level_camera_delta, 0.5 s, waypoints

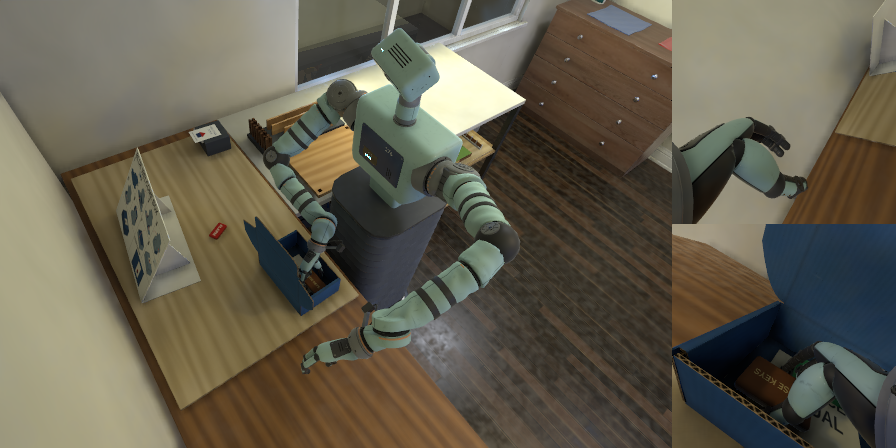R 23 1214 684, 21 94 -26, -77 0 -64, 40, tips 13 4 105, 13 75 105, 5 37 56. L 38 904 297, -27 96 -11, 92 29 26, 40, tips 13 -13 105, 18 -66 105, 4 -65 105. Base. Camera 2050, 7 79 61, 100 -9 0

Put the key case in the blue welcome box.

R500462500500500500503t500498500i500502500m500500506 L500500500500500500501t500500500i500501500m500500500 B500500500
